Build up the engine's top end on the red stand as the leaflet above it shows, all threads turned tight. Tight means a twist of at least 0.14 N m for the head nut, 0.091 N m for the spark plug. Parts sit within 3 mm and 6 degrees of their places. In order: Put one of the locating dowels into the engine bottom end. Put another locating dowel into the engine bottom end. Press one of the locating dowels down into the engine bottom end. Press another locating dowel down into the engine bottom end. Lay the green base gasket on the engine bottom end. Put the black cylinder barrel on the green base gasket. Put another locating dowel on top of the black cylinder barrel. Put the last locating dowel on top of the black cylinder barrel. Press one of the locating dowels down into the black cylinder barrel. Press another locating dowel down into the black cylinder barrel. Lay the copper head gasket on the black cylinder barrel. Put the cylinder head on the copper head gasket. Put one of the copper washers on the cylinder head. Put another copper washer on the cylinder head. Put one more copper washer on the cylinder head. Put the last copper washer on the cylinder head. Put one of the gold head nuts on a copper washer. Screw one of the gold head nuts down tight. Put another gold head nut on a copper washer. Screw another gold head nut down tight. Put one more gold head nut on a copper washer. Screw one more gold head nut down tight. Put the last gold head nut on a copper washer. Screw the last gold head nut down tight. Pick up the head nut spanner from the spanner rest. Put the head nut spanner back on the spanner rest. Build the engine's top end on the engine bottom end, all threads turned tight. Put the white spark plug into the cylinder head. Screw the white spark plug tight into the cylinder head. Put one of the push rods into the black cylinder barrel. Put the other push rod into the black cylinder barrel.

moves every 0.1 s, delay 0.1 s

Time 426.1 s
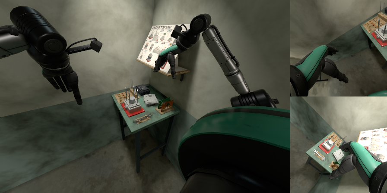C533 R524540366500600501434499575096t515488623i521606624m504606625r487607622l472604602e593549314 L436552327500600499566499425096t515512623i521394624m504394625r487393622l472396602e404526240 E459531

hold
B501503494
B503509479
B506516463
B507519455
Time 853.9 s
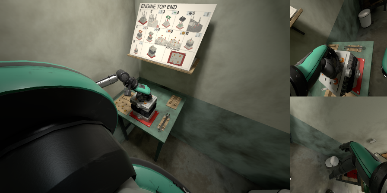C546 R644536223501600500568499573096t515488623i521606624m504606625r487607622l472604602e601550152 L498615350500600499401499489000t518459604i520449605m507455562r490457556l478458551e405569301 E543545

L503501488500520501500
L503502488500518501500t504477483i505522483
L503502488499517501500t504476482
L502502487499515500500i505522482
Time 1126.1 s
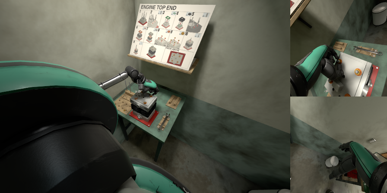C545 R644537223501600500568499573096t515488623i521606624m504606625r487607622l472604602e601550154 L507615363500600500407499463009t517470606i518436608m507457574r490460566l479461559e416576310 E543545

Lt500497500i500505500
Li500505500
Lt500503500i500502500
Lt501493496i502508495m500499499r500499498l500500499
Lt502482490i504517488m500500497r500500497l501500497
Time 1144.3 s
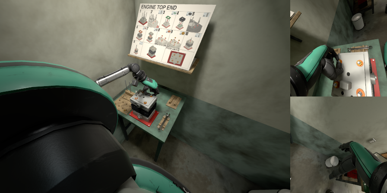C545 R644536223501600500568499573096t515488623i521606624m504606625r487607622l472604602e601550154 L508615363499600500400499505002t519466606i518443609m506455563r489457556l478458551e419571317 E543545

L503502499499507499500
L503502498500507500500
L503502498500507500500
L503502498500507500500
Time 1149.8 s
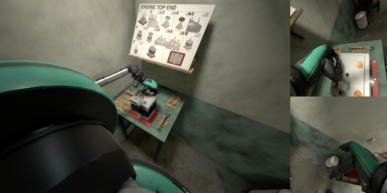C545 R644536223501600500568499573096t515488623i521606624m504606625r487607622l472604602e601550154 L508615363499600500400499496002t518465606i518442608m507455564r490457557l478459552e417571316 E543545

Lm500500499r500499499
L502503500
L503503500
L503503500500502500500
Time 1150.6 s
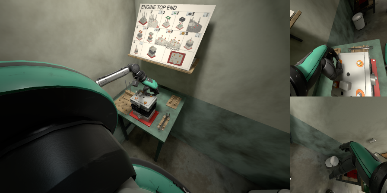C545 R644536223501600500568499573096t515488623i521606624m504606625r487607622l472604602e601550154 L508615363499600500400499503002t519466606i518443608m507455563r490457556l478458551e419571317 E543545

L503504499499507500500
L503504499500507500500
L503504498500507500500
L503504498500507500500
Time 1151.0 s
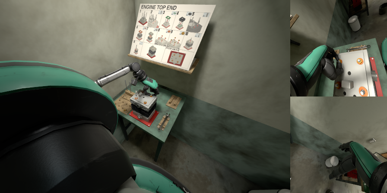C545 R644536223501600500568499573096t515488623i521606624m504606625r487607622l472604602e601550154 L508615364499600500401499512002t520466606i518443608m507455563r490457556l478458551e421572318 E543545

L503504498499507500500
L503504498499507500500
L503504498499507500500
L503504497500508500500
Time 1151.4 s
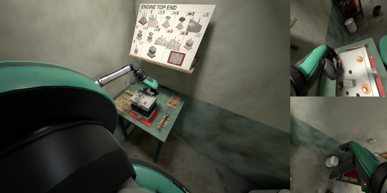C545 R644536223501600500568499573096t515488623i521606624m504606625r487607622l472604602e601550154 L508615364499600500402499521002t520466606i518443608m507455563r490457556l478458551e422572319 E543545

L503504497500508500500
L502504497499508500500
L502504497499507500500
L502504497500507500500t499473482i506525479
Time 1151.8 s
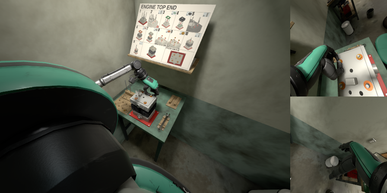C545 R644536223501600500568499573096t515488623i521606624m504606625r487607622l472604602e601550154 L508615363500600500405500530002t521466607i518443609m507455563r490457556l478458551e424572320 E543545

L502504496500507500500
hold
L502504496499503501500
hold
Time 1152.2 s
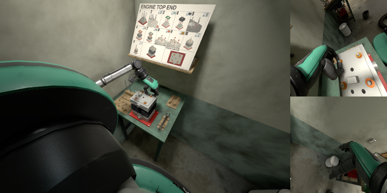C545 R644536223501600500568499573096t515488623i521606624m504606625r487607622l472604602e601550154 L508615363500600500407500536002t521466607i518443608m507455563r490457556l478458551e425572321 E543545

hold
hold
L499504497500496500500t498485492i503514491
L497504498500492500500t500499500i500501500
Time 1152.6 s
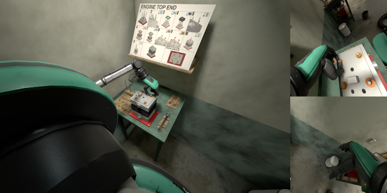C545 R644536223501600500568499573096t515488623i521606624m504606625r487607622l472604602e601550154 L509615363499600500407499536002t521466607i518443608m507455563r490457556l478458551e426572321 E543545

Lt500501500i500499500
L498504498499498500500t501502500i500498500
L499502499t501503500i500498500
L499500499t500504500i499497500
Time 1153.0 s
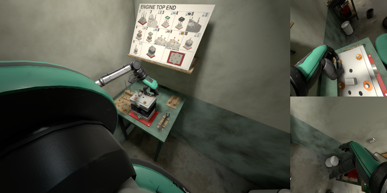C545 R644536223501600500568499573096t515488623i521606624m504606625r487607622l472604602e601550154 L508615363500600500404500529004t521468607i518441608m507455563r490457556l478458551e423572320 E543545

L499495499t499504500i499493501m500501504r500502503l501502502
L499490499t497502500i499493500m500500506r500501503l500501503
L500485500t497500500m500500506r500502506l501502505
L500483500i500500499m500500506r500501504l500501504
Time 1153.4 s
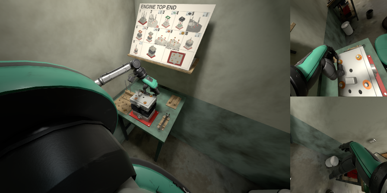C545 R644536223501600500568499573096t515488623i521606624m504606625r487607622l472604602e601550154 L507613363500600499404500529012t519472607i517434608m507456568r490458559l478459554e423571320 E543545

L500486500i500502500m500501505r500500504l500500503
L500490500r500500502l500500502
Lr500500502
Lm500500501r500500502l501500501
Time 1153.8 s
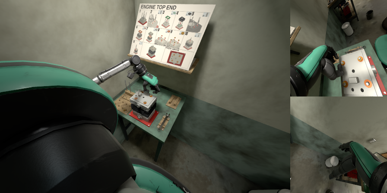C545 R644536223501600500568499573096t515488623i521606624m504606625r487607622l472604602e601550154 L508608363500600500404500529010t518471607i518435608m507456573r490459564l478460558e422570321 E543545

Lr500500502l501500501
Lr500501501
Ll500501501
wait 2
L496497501500497501500t500501500i500499500
L491494503500493501500
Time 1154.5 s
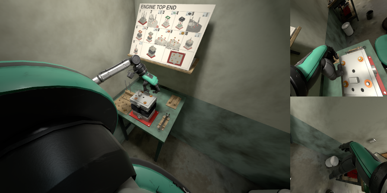C545 R644536223501600500568499573096t515488623i521606624m504606625r487607622l472604602e601550154 L507608363500600499404500529010t518471607i518435608m507456574r490460566l479461560e423570321 E543545

L484492505501489500500
L479491506501485500500
L476492507500483500500
L475494507500482500500
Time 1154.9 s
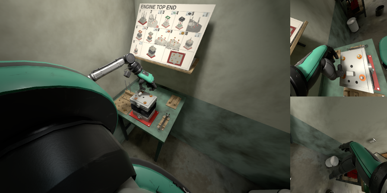C545 R644536223501600500568499573096t515488623i521606624m504606625r487607622l472604602e601550154 L501604365499600500401499512011t518472606i518435608m507456574r490460566l479461560e416566318 E543545

L473498507500482500500
L473501507500482500500
L473505507500482500500
L473507506500482500500e489510476
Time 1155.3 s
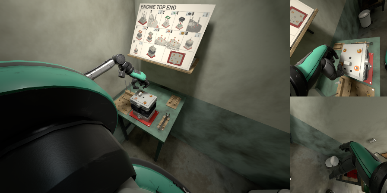C545 R644536223501600500568499573096t515488623i521606624m504606625r487607622l472604602e601550154 L490604368500600500401500486011t518472606i518435608m507456574r490460566l479461560e410568310 E543545

L472510505500481500500
L473513504500481500500
L474516503500481500500
L475518502500482501500
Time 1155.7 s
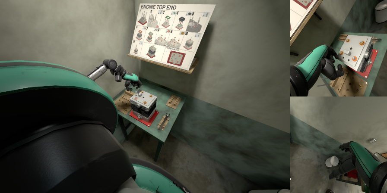C545 R644536223501600500568499573096t515488623i521606624m504606625r487607622l472604602e601550154 L479608370500600500408500460011t518472606i518435608m507456574r490460566l479461560e406573299 E543545

L476522502500482501500
L478525501500481501500
L479528499500481500500
L480530498500481500500
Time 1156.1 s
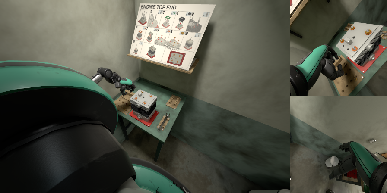C545 R644536223501600500568499573096t515488623i521606624m504606625r487607622l472604602e601550154 L469617371499600500422499437011t518472606i518435608m507456574r490460566l479461560e405578289 E543545

L481533498500481500500
L482536497500481501500
L484539497500482501500
L485541496500482501500
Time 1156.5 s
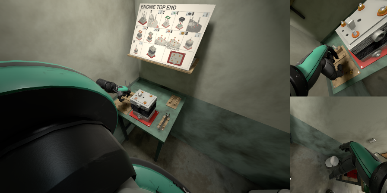C545 R644536223501600500568499573096t515488623i521606624m504606625r487607622l472604602e601550154 L461631370499600499442499419011t518472606i518435608m507456574r490460566l479461560e406583279 E543545

L487540496500483500500
L489540496500485500500
L493537497500488500500
L495533498500492501500
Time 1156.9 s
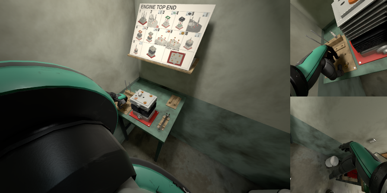C545 R644536223501600500568499573096t515488623i521606624m504606625r487607622l472604602e601550154 L456648368499600499462499408011t518472606i518435608m507456574r490460566l479461560e412590271 E543545

L498524498500496501500
L499515499
L500507500
hold
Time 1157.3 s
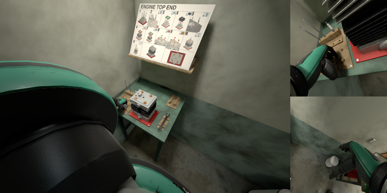C545 R644536223501600500568499573096t515488623i521606624m504606625r487607622l472604602e601550154 L455657368499600499467498406011t518472606i518435608m507456574r490460566l479461560e416593269 E543545

L500500500
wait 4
L500501500
L500503500
L499505500
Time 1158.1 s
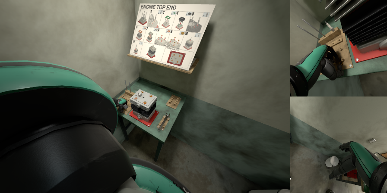C545 R644536223501600500568499573096t515488623i521606624m504606625r487607622l472604602e601550154 L455658368499600499467498406011t518472606i518435608m507456574r490460566l479461560e417593269 E543545

L499507500
L500508500501500499500
L500509500
L500507500
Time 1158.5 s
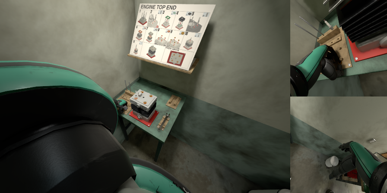C545 R644536223501600500568499573096t515488623i521606624m504606625r487607622l472604602e601550154 L455661368499600499467499406011t518472606i518435608m507456574r490460566l479461560e417594269 E543545

L500504500
hold
L500502500
Lt500497500i500502500
Lt500495500i501504501
hold
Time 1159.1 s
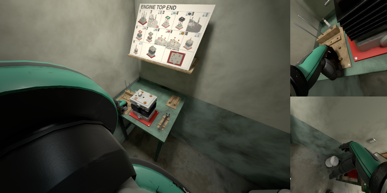C545 R644536223501600500568499573096t515488623i521606624m504606625r487607622l472604602e601550154 L455662368500600500467500406011t518471606i518435607m507456574r490460566l479461560e418594269 E543545

Li500504500
Lt500498500i500505500
hold
Li500502500
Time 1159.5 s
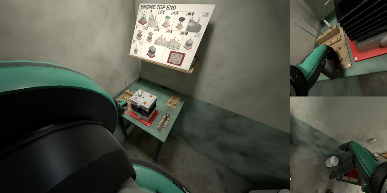C545 R644536223501600500568499573096t515488623i521606624m504606625r487607622l472604602e601550154 L455662368500600500467500406003t518467606i518440607m507456574r490460566l479461560e418594269 E543545

Lt500500499
Lt500498498i500502498m500500497r500500497l501500498
L499501499i500502499
L500499499t500497499i500503499m500500497r500500497l501500497
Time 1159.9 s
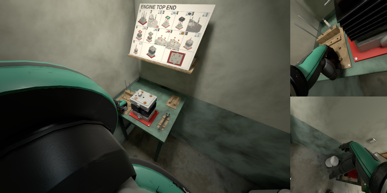C545 R644536223501600500568499573096t515488623i521606624m504606625r487607622l472604602e601550154 L455662368500600500467500406003t518467606i518441607m507456573r490460565l479461559e418594269 E543545

L500497499m500500497r500500497
L500494500m500500497r500500497l500500497
L500491500i500504499m500500497r500500497
L500489500i501504499m500500497l500499498
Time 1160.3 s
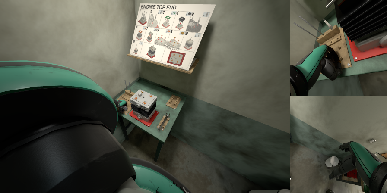C545 R644536223501600500568499573096t515488623i521606624m504606625r487607622l472604602e601550154 L455661368499600500467499406002t518466606i518442607m507456569r490460561l479461556e417594269 E543545

L500487500t501497499m500500497r500499498
L499486500
L499487500m500499498l500499499
L500490500r499499499
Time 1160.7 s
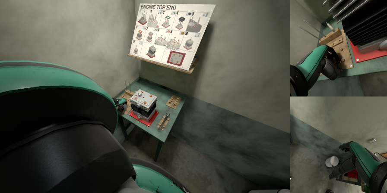C545 R644536223501600500568499573096t515488623i521606624m504606625r487607622l472604602e601550154 L455656368499600500467500406002t518466606i519442608m507456565r491459559l479460554e416593268 E543545

hold
hold
hold
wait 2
L502492500499503500500
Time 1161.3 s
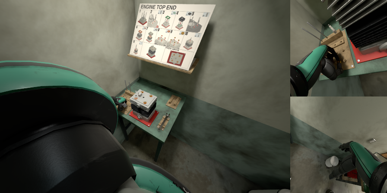C545 R644536223501600500568499573096t515488623i521606624m504606625r487607622l472604602e601550154 L455653368499600500467499406002t518466606i519442608m507455564r490459558l478459553e415592268 E543545

L504483501499506500500
L507471501499510499500
L510463500499514499500
L513456500499517500500
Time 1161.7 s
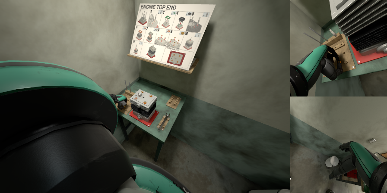C545 R644536223501600500568499573096t515488623i521606624m504606625r487607622l472604602e601550154 L456647368500600499460499408002t518466606i519442608m507455564r490459558l478459553e412590271 E543545

L514455499498518500500
L516456499498518500500
L517459498499518500500
L517462498500518500500
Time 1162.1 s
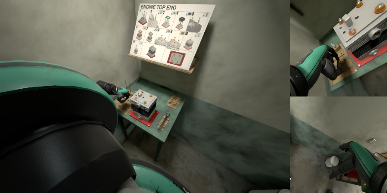C545 R644536223501600500568499573096t515488623i521606624m504606625r487607622l472604602e601550154 L462629368499600497439497421002t518466606i519442608m507455564r490459558l478459553e405582278 E543545

L516466498500518500500
L515471498500517499500
L514476497499517499500
L513480496500516500500
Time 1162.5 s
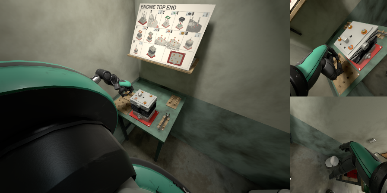C545 R644536223501600500568499573096t515488623i521606624m504606625r487607622l472604602e601550154 L469615367498600497421497439002t518466606i519442608m507455564r490459558l478459553e403577286 E543545

L512484496500517500500
L511488495500517500500
L510490495500517499500
L510492494500518499500
